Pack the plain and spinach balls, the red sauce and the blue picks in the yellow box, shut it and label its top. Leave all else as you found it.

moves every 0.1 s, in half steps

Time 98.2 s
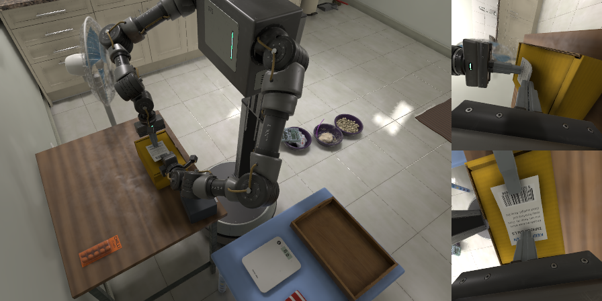C550 R434736452509599485415500447000e398651513 L444733435451538578519593468000e530675361

hold
R500508500 L500498500500500500513
L500496500
R502510500 L500494500
L500492496
L506490487
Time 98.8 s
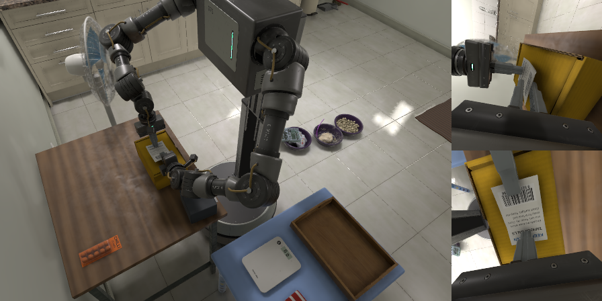C550 R434736452509599485415500447000e398652513 L444732436450538578519593468013e531674361

R500508500 L513486477
R502498500 L526472467
R504488496 L535454460500498500537
R515482476 L543424473500496500500
R527482457 L551404490500490500500
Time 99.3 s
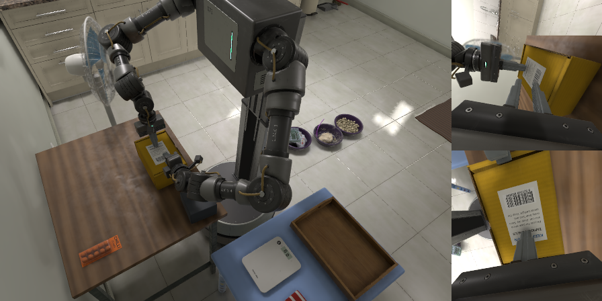C550 R434735452509599485415500447000e398651511 L450725429450538578520593468023e540668354

R531496455 L557412494502476500500
R524510468 L560438487502464500500
R512520483 L548466487502466500500
R503520494 L529480491500476500500
R498514502 L510492497500488500500
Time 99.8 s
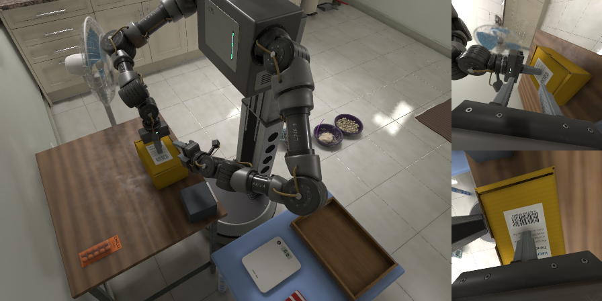C550 R440736444509599485415500447000e403653504 L463708426433538564527593473050e560661350

R496508502
R496498502
R498488498
R512482479
R527482459
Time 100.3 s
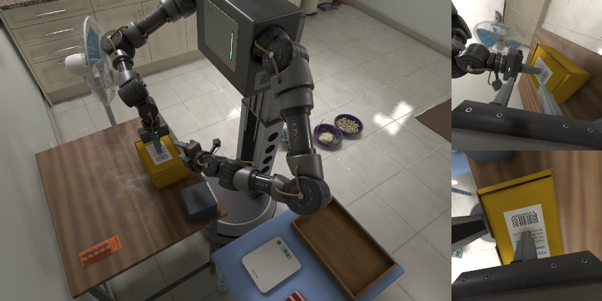C550 R439735443509598485415500447000e403652503 L463708425432538563527593474050e561661351

R531496455500498500500e526494451
R524510464e522500464
R512522483
R502522496
R498514502 L498500502
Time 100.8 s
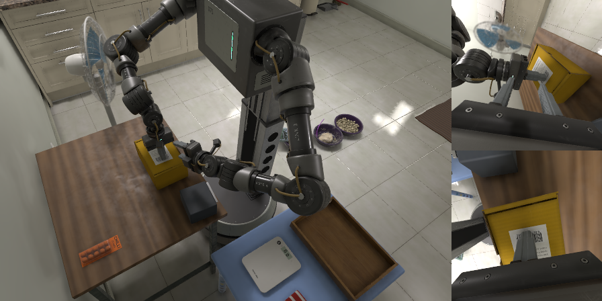C550 R445736435509599486415500447000e407652495 L463708425432538563527593474050e561661351

hold
hold
hold
hold
hold
hold
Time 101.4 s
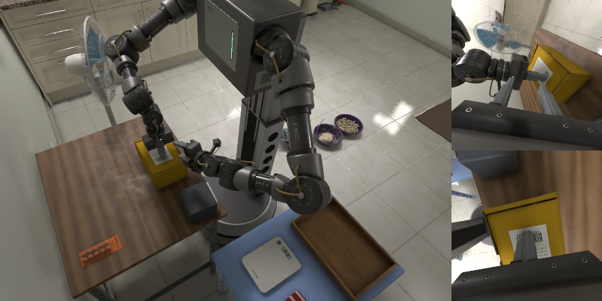C550 R445736435509598485415500447000e408652495 L463708426432538563527593474050e561661351

L498500500
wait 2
R498494502
R495478506500500500540
R488452521500500500540e473458511 L498500500
R479436546500500500540e455438527
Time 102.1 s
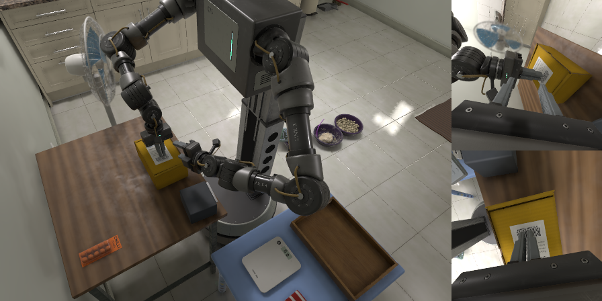C550 R443731438509598485415500447012e405649496 L463708425432538563527593474050e561661351

R465444579500500500540e443446562
R452462607500500498531e441466596
R444474620
R442476622
R442476622
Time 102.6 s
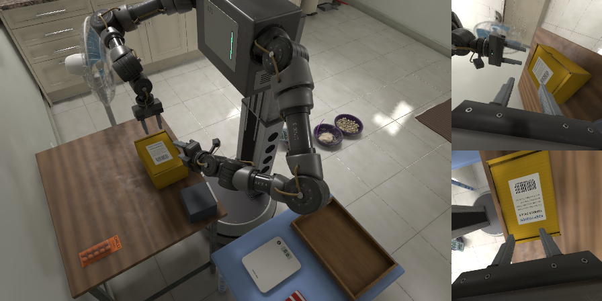C550 R433722461510598485415500447050e392640519 L463708426432538563527593474050e561661351

R444476618
R449478611502500500500
R455480600e487468613
R465486575
R478490548
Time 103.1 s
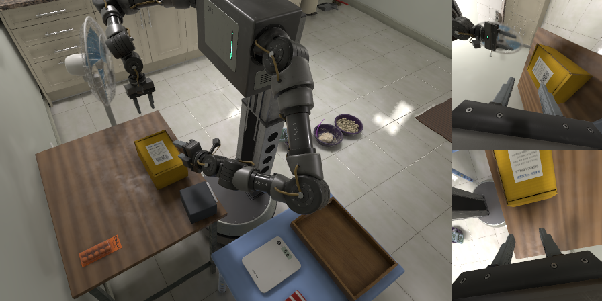C550 R420717488510598485415500447050e387633549 L463708426432538563527593474050e561661351

R490496521
hold
hold
hold
hold
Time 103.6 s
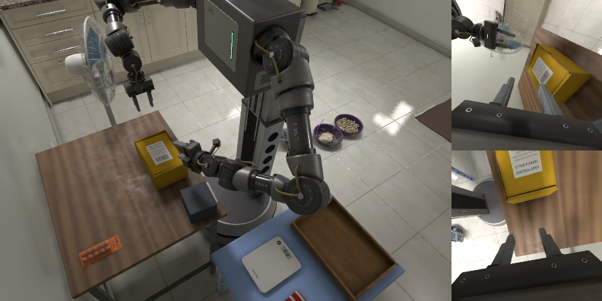C550 R420716489510598486415501447050e387632552 L463708425432538563527593474050e561661351

hold
L500500500
hold
hold
hold
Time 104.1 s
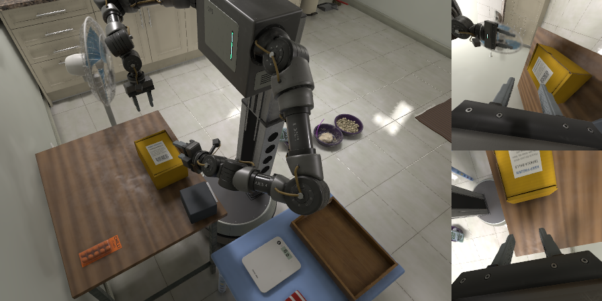C550 R420716489510598486415501447050e387632552 L463708425432538563527593474050e561661351

hold
hold
hold
hold
hold
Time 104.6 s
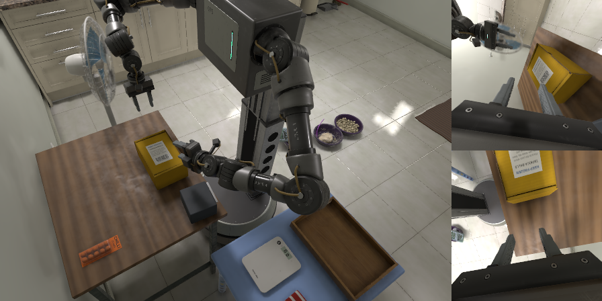C550 R419716489510598486415501447050e387632552 L463708425432538563527593474050e561661351

done
